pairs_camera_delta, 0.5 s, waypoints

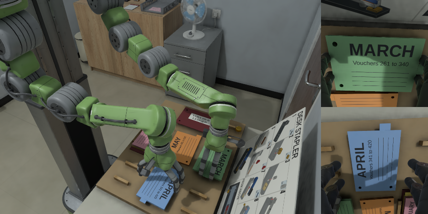R 1 229 774, 2 76 64, -87 -30 38, 114, tips 18 -65 146, 18 65 147, -18 64 147, -18 -65 146. L 196 193 878, 3 77 64, -46 58 -67, 126, tips 18 80 143, 18 -79 143, -18 -80 143, -18 80 143. Base. Camera 1619, -3 -76 -64

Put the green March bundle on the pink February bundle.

R: position x=+0 y=+0 z=+0 grip=+1 thumb thumb_x=+0 thumb_y=+0 thumb_z=+0 index index_x=+0 index_y=+0 index_z=+0 middle middle_x=+0 middle_y=+0 middle_z=+0 ring ring_x=+0 ring_y=+0 ring_z=+0 | L: position x=+0 y=-19 z=-17 rotation rx=+0.0 ry=+0.0 rz=+0.0 thumb thumb_x=+0 thumb_y=-12 thumb_z=+5 index index_x=+0 index_y=+21 index_z=+6 middle middle_x=+0 middle_y=+21 middle_z=+6 ring ring_x=+0 ring_y=-22 ring_z=+7 | base forward=+0 left=+0 turn_left=+0.0
